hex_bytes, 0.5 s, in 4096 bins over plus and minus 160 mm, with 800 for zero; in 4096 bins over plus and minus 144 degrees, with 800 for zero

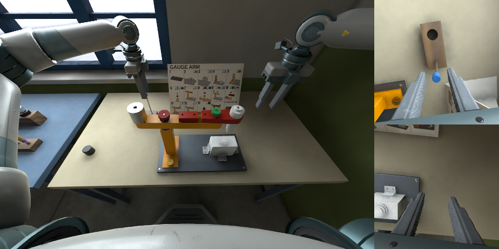R 328 348 398, 0 100 0, 100 0 -3, 46. L -211 380 521, 0 100 0, -1 0 100, 41. Base. Head 0 50. Camera 567, 0 77 64, 100 0 0

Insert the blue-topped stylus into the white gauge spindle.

800800800800800800A457F98027FF802801800FDB800800800800800
